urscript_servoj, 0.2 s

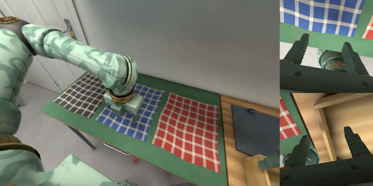R joints 100 74 -90 134 124 -109 94, 374 -299 118, -1 0 -100, 0 -100 0, 64. L joints 111 48 -101 140 121 -100 123, 345 170 121, 1 1 -100, 1 -100 -1, 62. Torso joints 257. Base. Head 25 48. Camera 173 33 489, 61 28 -74, 42 -91 0
servoj([1.7377, 1.2901, -1.5700, 2.3320, 2.1599, -1.8945, 1.6448]) # right
rq_move(108) # right
servoj([1.9328, 0.8345, -1.7679, 2.4364, 2.1158, -1.7440, 2.1417]) # left
rq_move(111) # left
set_torso([0.257])
set_base([0.000, 0.000, 0.0000])
set_head([0.4352, 0.8372])

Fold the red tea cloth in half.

servoj([1.7352, 1.2976, -1.5689, 2.3334, 2.1567, -1.8903, 1.6366]) # right
servoj([1.9355, 0.8266, -1.7687, 2.4366, 2.1177, -1.7447, 2.1497]) # left
set_base([0.016, 0.028, 0.0364])
